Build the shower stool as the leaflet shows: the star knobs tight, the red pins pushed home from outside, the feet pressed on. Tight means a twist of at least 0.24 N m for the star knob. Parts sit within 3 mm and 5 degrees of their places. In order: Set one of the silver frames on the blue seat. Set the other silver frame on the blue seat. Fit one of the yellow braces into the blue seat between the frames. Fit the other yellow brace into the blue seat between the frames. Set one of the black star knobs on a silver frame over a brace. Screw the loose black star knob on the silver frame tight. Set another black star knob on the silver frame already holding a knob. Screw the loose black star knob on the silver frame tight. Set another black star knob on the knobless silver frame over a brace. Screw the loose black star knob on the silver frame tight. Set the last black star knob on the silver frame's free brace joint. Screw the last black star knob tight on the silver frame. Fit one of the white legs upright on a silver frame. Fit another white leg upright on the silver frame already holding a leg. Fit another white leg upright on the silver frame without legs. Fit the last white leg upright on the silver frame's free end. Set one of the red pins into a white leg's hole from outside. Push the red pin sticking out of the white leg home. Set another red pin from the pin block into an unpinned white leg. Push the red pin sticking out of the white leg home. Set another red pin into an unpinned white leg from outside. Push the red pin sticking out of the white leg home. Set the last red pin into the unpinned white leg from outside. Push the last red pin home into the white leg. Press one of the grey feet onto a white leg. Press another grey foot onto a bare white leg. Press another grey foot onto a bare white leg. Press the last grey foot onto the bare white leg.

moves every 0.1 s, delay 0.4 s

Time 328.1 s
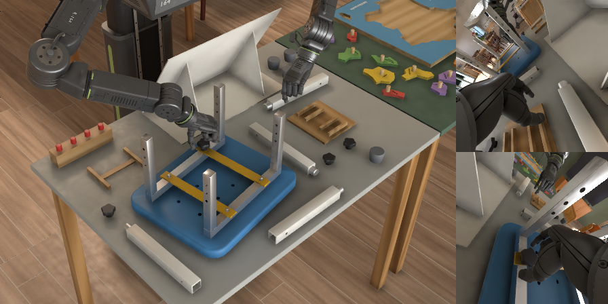C541 R486777582500600500591500542033t511508604i513571605m505536560r492534553l482533546e397707569 L548780639500600499561500579023t513485605i513436605m505464562r492466555l482467550e575695718

hold
R499490500 L506499494500497500500t500504500i500495500
R499480499 L515498486500494500500t500510500i500490500
R500468492 L526496475500490500500t500513500i500487500
R502462483 L535495466500486500500
R503459470 L541495460500484500500e500501472
R504461460 L545495457500482500500
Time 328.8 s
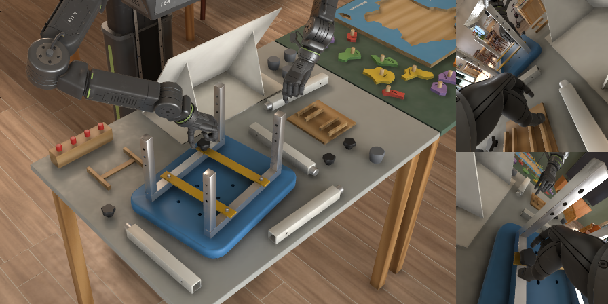C541 R486776582500600500590500543031t512509605i513570606m505536562r492534555l482533550e397707569 L549780638500600500560500580026t513487605i512434606m505464562r492466555l482467550e575695717

R505464455 L547494455499482499500
R504468457 L547493455499481499500
R504475466 L546494456500482499500
R502482476 L544496458500482499500e491507461
R501489487 L539502463500484499500e489510460
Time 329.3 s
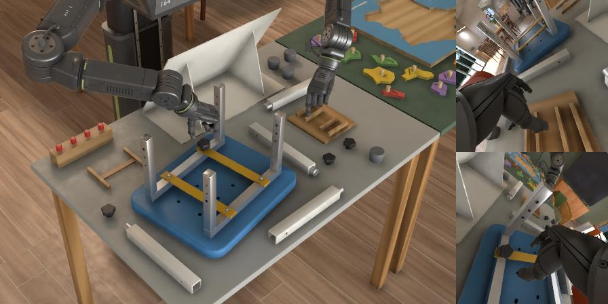C541 R487760572500600500591500542031t512509605i513570606m505536562r492534555l482533550e395702568 L565778623499600500542500591043t513499605i512422606m505464562r492466555l482467550e575696708

L533509469499487499500e487514464
L521515481499491499500
L510518491
L503513498
hold
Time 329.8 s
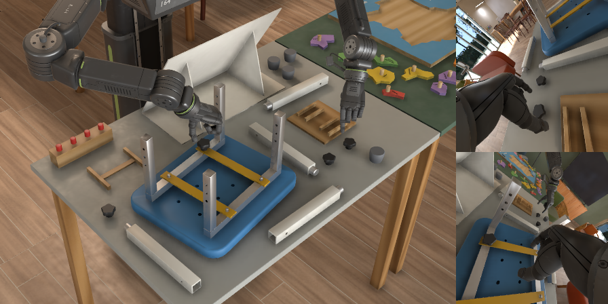C541 R489752559500600500591500543032t512509605i513570606m505536562r492534555l482533550e398699567 L584777605499600501518499598044t513499605i512422606m505464562r492466555l482467550e572699693

L500502501
hold
hold
hold
hold
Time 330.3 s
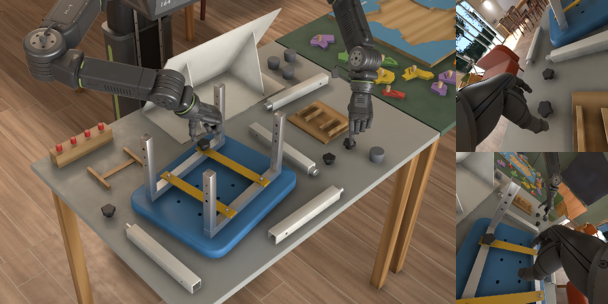C541 R489752559500600500591500543032t512509605i513570606m505536562r492534555l482533550e398699566 L588783602500600500512500599044t513499605i512422606m505464562r492466555l482467550e569705686

hold
R500499502
hold
hold
R500500501
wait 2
R500499501 L499503501t500496500i500504500
L499508502
L499512502500501500500t500496500i500504500
L500513501t500497500i500504500
L500513501t500497500i500504500
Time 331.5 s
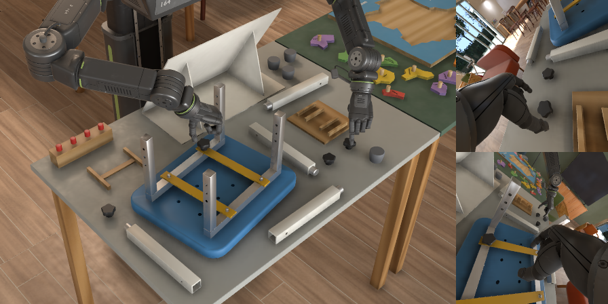C541 R489752559500600500591500542032t512509605i513570606m505536562r492534555l482533550e398699566 L588783602500600500512500599043t513499605i512422606m505464562r492466555l482467550e569705686

L499513501t500497500i500504500
L499511501t500497500i500504500
L499509501t500497500i500504500
L499505501t500497500i500505500
Lt500496500i500505500
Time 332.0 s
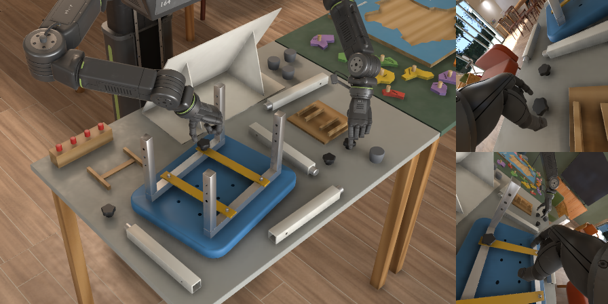C541 R489752559500600500591500542032t512509605i513570606m505536562r492534555l482533550e398699566 L588788602500600500513500599034t513493605i513429606m505464562r492466555l482467550e567709685

Lt500496500i500505500
Lt500496500i500506500
Lt500496500i500506500
Lt500496500i500506500
Lt500495500i500506500
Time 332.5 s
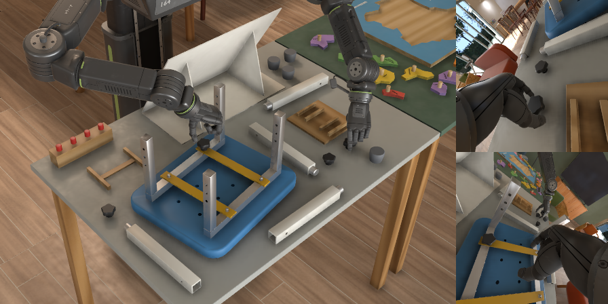C541 R489752559500600500591500542032t512509605i513570606m505536562r492534555l482533550e398699566 L588791602500600500513500599026t513489605i513436606m505464562r492466555l482467550e566712684

Lt500496499i500505499
Lt501490498i502510497m500500498r500500498l501500499
Lt501484497i502515495m500500497l501500498
R501499502500500499500 Lt501484497r500500497
R506496507500497495500e502498499 Lt501483497i502515496m500500497l500500498
R514490516501493489500e502497499 Lr500500498l500500498
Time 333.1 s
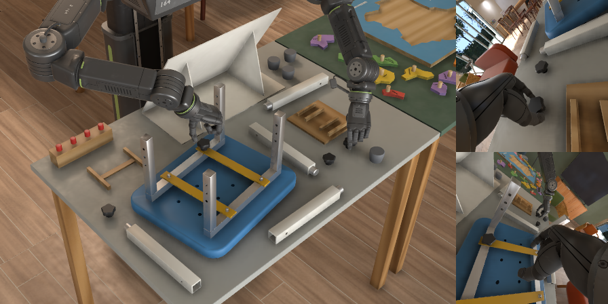C541 R489752559500600500591500542032t512509605i513570606m505536562r492534555l482533550e398699566 L588791602500600500513500599020t513485605i512442606m505464562r492466555l482467550e566712684

R525481527501488480500e504495498 Lm500500497r500500498
R534472536502485471500e503494498 Lr500500498l500500498
R541462541501486463500e503494498
R543455541499490458500e504494498 Li502516495m500500498r500500498l500499498
R542452536496498457500e504492498
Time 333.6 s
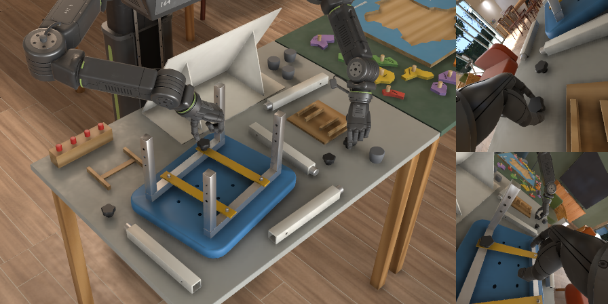C541 R491751561505600501589496545031t512509605i513570606m505536562r492534555l482533550e398699566 L588791602500600500513500599019t513484605i513443605m505463558r492466552l482467547e566712684

R537455526493506461500e502491498
R529465513490515470500e503491498 Lm500499498r500499499l500499499
R518481502488521481500
R506498495485523494500e500492499
R495513494484522506500e502492499 Lr500499499l500500499
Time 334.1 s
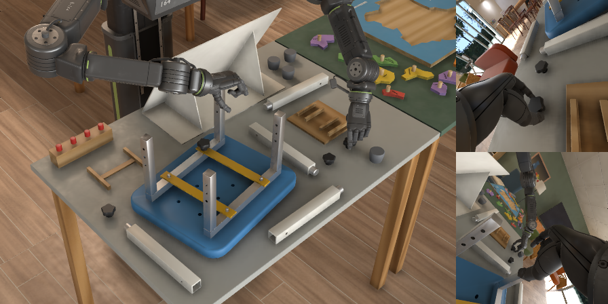C541 R509735577552585505567455559031t512509605i513570606m505536562r492534555l482533550e399695566 L588791602500600500513500599018t513484605i513443605m505463555r492467549l482466544e566712684

R484526495483519516500e501492499
R477532498485513521500e501494500
R475531501487508522500e501493499
R478524503491504518500e501493499 Lr499499499
R485515503494502512500e502495499
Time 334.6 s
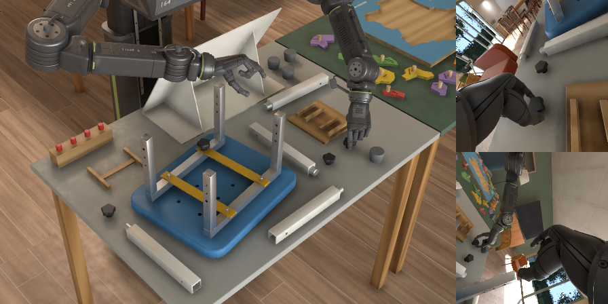C541 R517727578570567475569448551031t512509605i513570606m505536562r492534555l482533550e399691565 L588791602500600500513500599019t513484605i512443605m505462553r492465548l482465543e566712684

Re501497499 L500499501
R498501502499500503500
hold
hold
hold
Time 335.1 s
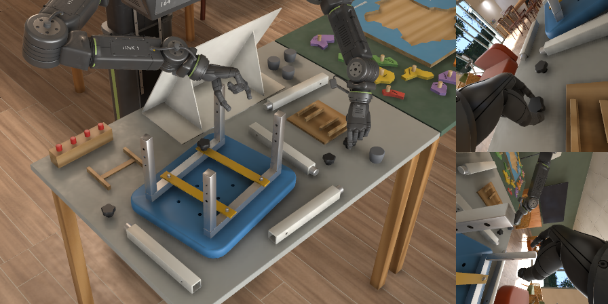C541 R508739577546576454585477548031t512509605i513570606m505536562r492534555l482533550e399689565 L588791602500600500513500599019t513484605i512443605m505462553r491464547l482465543e566712684

R496496493 L499488501
R491492483 L498475500
R485486470 L495458497e511467505
R480482460 L491447495
R477479452 L485438491
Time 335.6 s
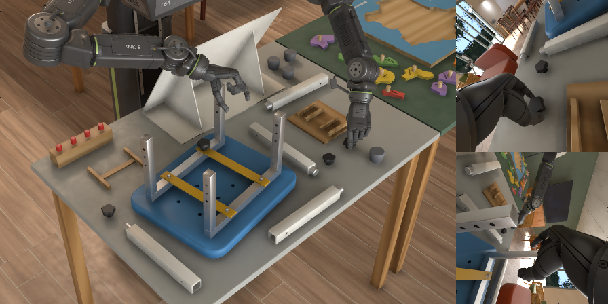C541 R507739577544577454586480548031t512509605i513570606m505536562r492534555l482533550e400688565 L588791602500600500513500599019t513484605i512443605m505462553r491464547l482465543e566712684

R475478448e476483512 L482435489
R475476446e479494511 L480433487
R475476447500501500500e481503510 L480432486501499501500
R476477450 L479432486
R478479456 L479433486e496462494
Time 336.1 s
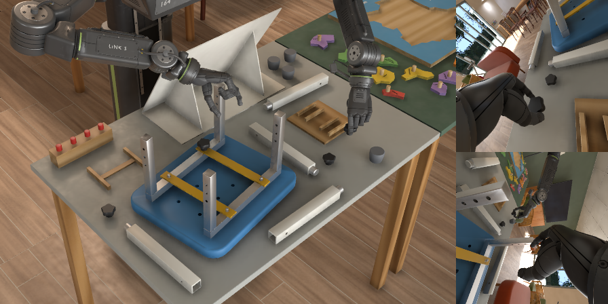C541 R501734564544577454585480548031t512509605i513570606m505536562r492534555l482533550e392682568 L585775600500600500513500599019t513484605i512443605m505462553r491464547l482465543e571699687

R483483465 L480435487e494463494
R488487476 L482440488e493468493
R493493487 L485451491e493474494
L489464494
R499498500 L494479497
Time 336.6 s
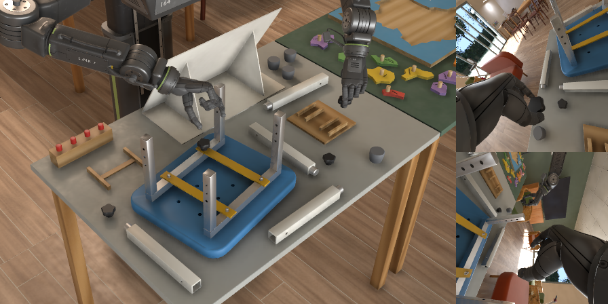C541 R491725541543577454586480547031t512509605i513570606m505536562r492534555l482533550e383681572 L577747593500600501512499599019t513484605i512443605m505462553r491464547l482465543e571680686

L497490499
hold
hold
hold
hold
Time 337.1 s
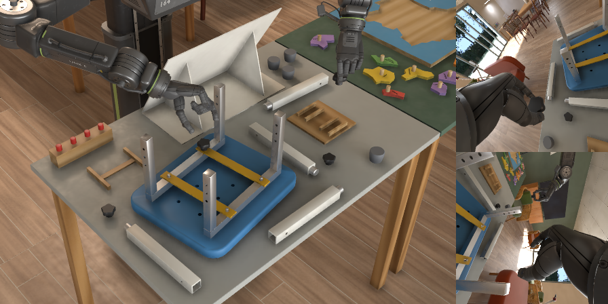C541 R488722535544577454586480547031t512509605i513570606m505536562r492534555l482533550e383682572 L571727589500600501512499599019t513484605i512443605m505462553r491464547l482465543e569669685

hold
hold
L500499503
hold
L500499502
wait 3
B499499500
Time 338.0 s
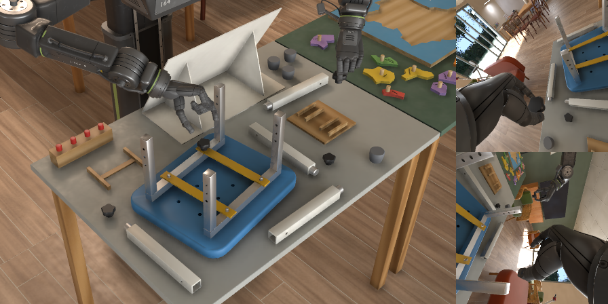C541 R488722535543577454586480547031t512509605i513570606m505536562r492534555l482533550e383682573 L571727589499600501512499599019t513484605i512443605m505462553r491464547l482465543e569669685

B497495500
B493488500
R498499501500500499500 B489482500
B485476500
B482470500
B478465500
B475460499
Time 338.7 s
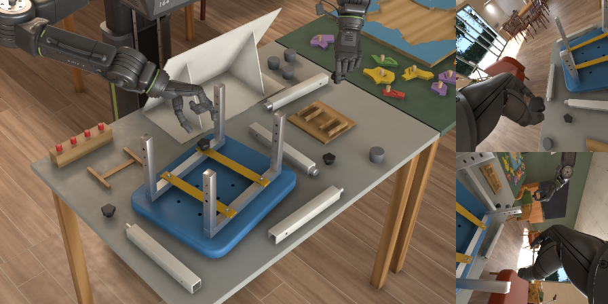C541 R487722535543577453586480547031t512509605i513570606m505536562r492534555l482533550e380682572 L570727589499600501512499599019t513484605i512443605m505462553r491464547l482465543e566669684

B472455499
B470451500
B468448500
B466444499
B464441499
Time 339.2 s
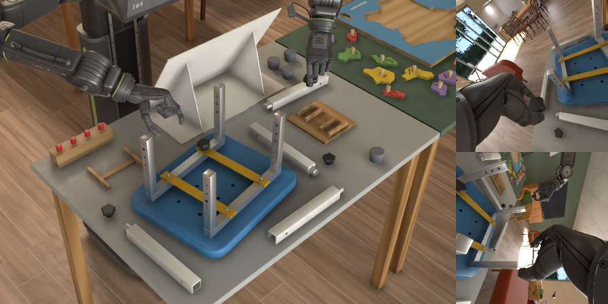C541 R467722530544577454586480547031t512509605i513570606m505536562r492534555l482533550e361682568 L550727585499600501512499599019t513484605i512443605m505462553r491464547l482465543e547669680

B462439500
B461438500
B461437499
B461437499
B462438500
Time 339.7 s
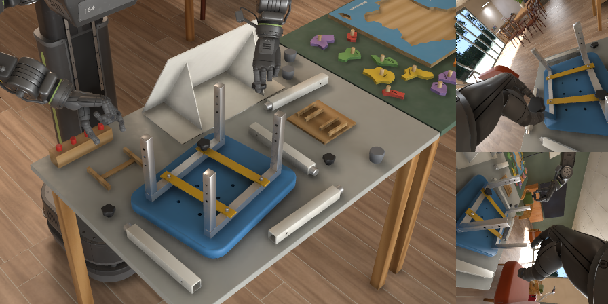C541 R434722523544577453586480547031t512509605i513570606m505536562r492534555l482533550e328682562 L517727578499600501513499599019t513484605i512443605m505462553r491464547l482465543e515669673

B462439500
B463440499
B464442499
B466445500
B468448500
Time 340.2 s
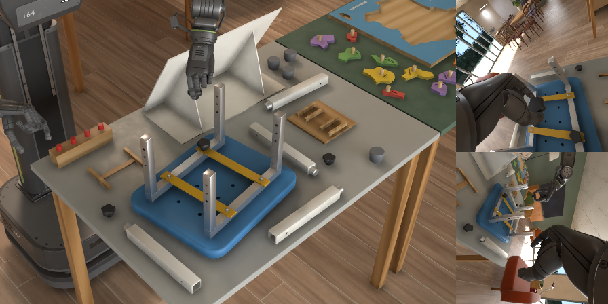C541 R395722516544577453586479547031t512509605i513570606m505536562r492534555l482533550e290682554 L478727570500600501513499599019t513484605i512443605m505462553r491464547l482465543e476669665

B471452500
L501500502 B473456499
B476461499
B479466500
B483472500
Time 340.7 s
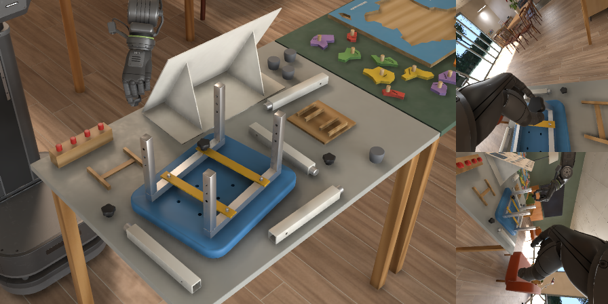C541 R360722509544577453586479547031t512509605i513570606m505536562r492534555l482533550e255682547 L443726562500600501513499599019t513484605i512443605m505462553r491464547l482465543e442669658

B486478500
B490484500
B494490500
B498495500
B501497502
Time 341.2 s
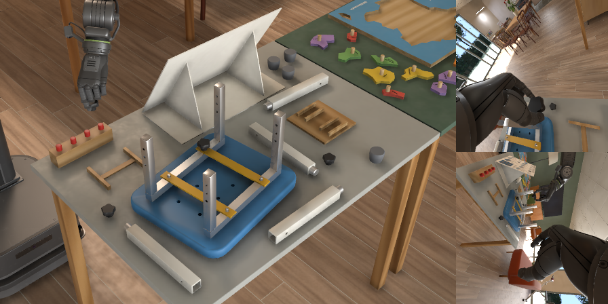C541 R338722504544577453586479547031t512509605i513570606m505536562r492534555l482533550e232682542 L422726558500600501513499599019t513484605i512443605m505462553r491464547l482465543e419669653

B503494507
B505489513
B508484518
B511479522
B513474527
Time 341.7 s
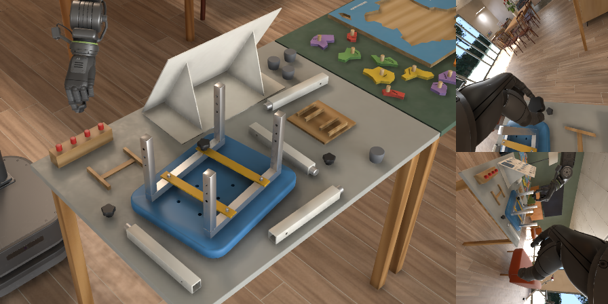C541 R331722503544577453586480547031t512509605i513570606m505536562r492534555l482533550e227682541 L415727556500600501513499599019t513484605i512443605m505462553r491464547l482465543e413669652

B516470533
B518467538
B520463542
B522459546
B525455550
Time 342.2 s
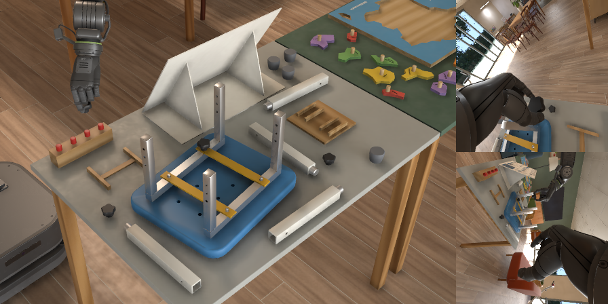C541 R339722496547577456582480553031t512509605i513570606m505536562r492534555l482533550e231682527 L418727556499600501506499600019t513484605i512443605m505462553r491464547l482465543e410669651

B527451553
B529448557
B530446560
B532444563
B534441566
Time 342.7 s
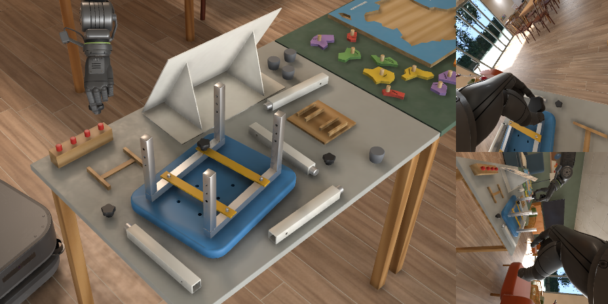C541 R357722483553577464573480565031t512509605i513570606m505536562r492534555l482533550e246682496 L426726555499600501490499599019t513484605i512443605m505462553r491464547l482465543e403669647

B535439569
B536437571
B537436572
B538435573
B538435574
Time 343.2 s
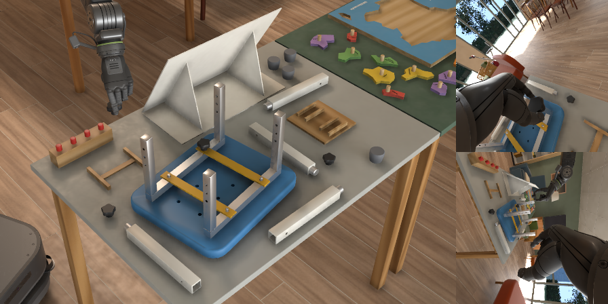C541 R386722470560577477556480580031t512509605i513570606m505536562r492534555l482533550e275682458 L437726555499600500468499595019t513484605i512443605m505462553r491464547l482465543e394669640

B538434574
B538434574
B538434574
B538434574
B538435573
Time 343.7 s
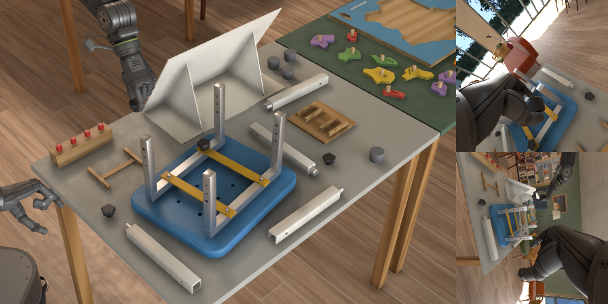C541 R423722462564577494533480592031t512509605i513570606m505536562r492534555l482533550e319682422 L450727558499600500444499583019t513484605i512443605m505462553r491464547l482465543e385669629

B537436572
B536438570
B534440568
B533442565
B532444563
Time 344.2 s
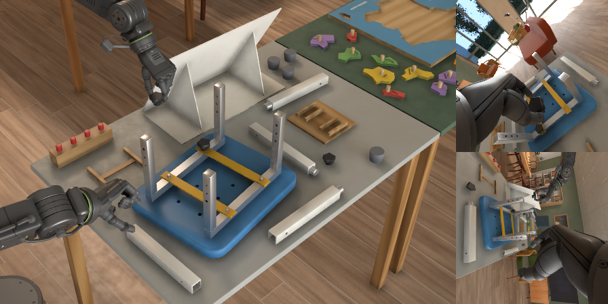C541 R461722466563577512507480598031t512509605i513570606m505536562r492534555l482533550e372682398 L461727565499600500424499565019t513484605i512443605m505462553r491464547l482465543e380669615

B530446560
B528449556
B526453553
Li502515496 B524456549
B522460545
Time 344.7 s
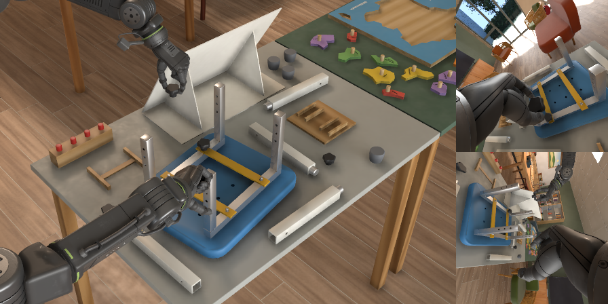C541 R494722478558577527483480596031t512509605i513570606m505536562r492534555l482533550e425682390 L470727574499600500410499544019t513484605i512443605m505462553r491464547l482465543e379669603

B520463540
B518467536
B515471532
B512476527
B510481521
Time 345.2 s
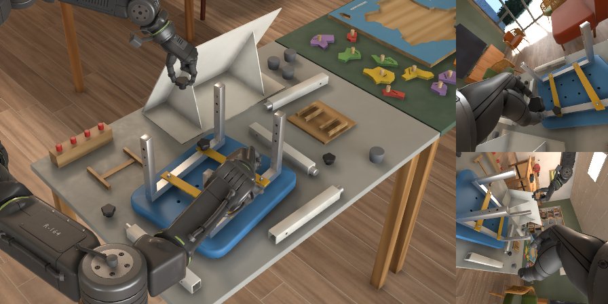C541 R517722492552577537465480591031t512509605i513570606m505536562r492534555l482533550e465682393 L475727582499600500403499526019t513484605i512443605m505462553r491464547l482465543e379669593

B508485516
B505490511
B503495506
hold
hold
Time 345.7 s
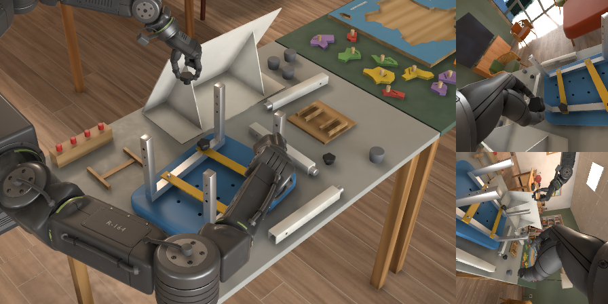C541 R529722503547577543455480587031t512509605i513570606m505536562r492534555l482533550e488682398 L477727587499600500401499515019t513484605i512443605m505462553r491464547l482465543e381669588

hold
hold
hold
R499505508498499502500t500505500i499495500 L496508492500501500500
R499512517496498503500t500511500i499489500 L493517484
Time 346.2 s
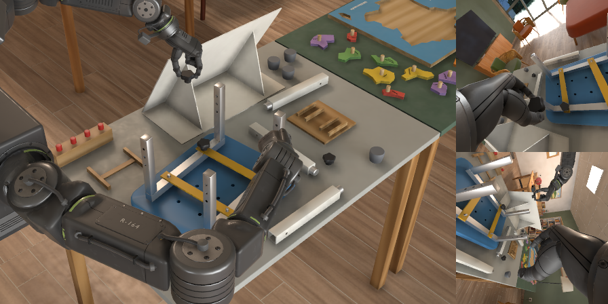C541 R531722505547577544453480586031t512509605i513570606m505536562r492534555l482533550e493682400 L477727588499600499401499513019t513484605i512443605m505462553r491464547l482465543e381669587

R500521530493497506500t500512500i500488500 L489531474500502500500
R500529540490496508500t500510500i500494500 L486541466500503500500
R499534547488495510500t500504500i500495500 L484547459500504500500e505503499
R497538550487495511500t500502499i500495499 L483550456499504500500e506507499
R492540549487495511500t501513496i502483495m500500498r500500499l500500499 L482550454499504500500e506518501
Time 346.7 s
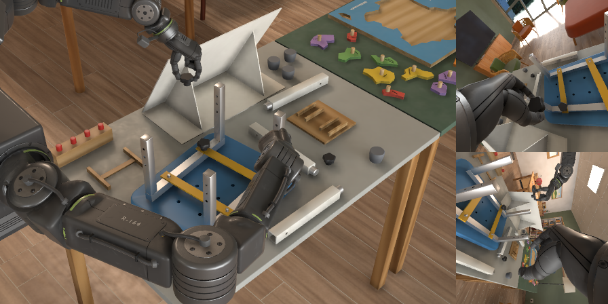C541 R531724507545578543453480586025t512513605i512565606m505536562r492534555l482533550e494681402 L476729586499600500401499513019t513484605i512443605m505462553r491464547l482465543e381669587

R486541547487495511500t500501500i500499500m500501500r500499500l501500500 L482551455499504500500e507527502
R478542543487494511500l500500501 L484548458500504499500e509531501
R471542538486494512500i499508502m500500501r500500501l500500501 L486544463500503499500
R464541532486495512500 L489539471
R459540527487495511500e493516550 L491535480500502500500
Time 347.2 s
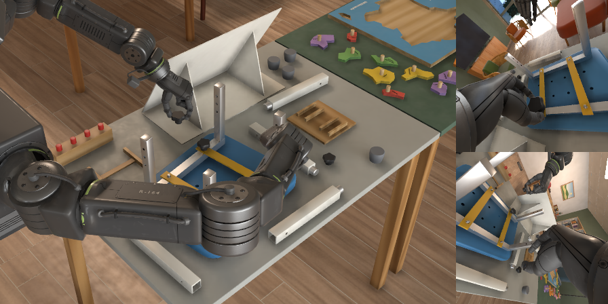C541 R530739525530590531449488585007t513525604i513552604m505536562r492534555l482533550e503681427 L471748570499600500402499518019t513484605i512443605m505462553r491464547l482465543e382672587

R457539522488495510500 L494529488
R459538519489495509500e489524539 L497524494
R464537515491496508500 L499515498
R472536512493497506500
R482532506
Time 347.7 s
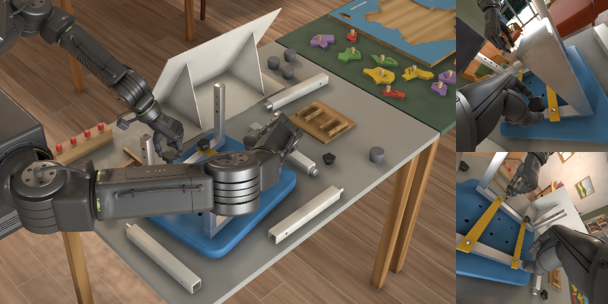C541 R518757541512598513444495582010t512523604i513555605m505537562r492534556l482533551e503688452 L466767555499600500403499522019t513484605i512443605m505462553r491464547l482465543e385685587

R491525502498499502500
R497515499
R499507499500500500500
hold
hold
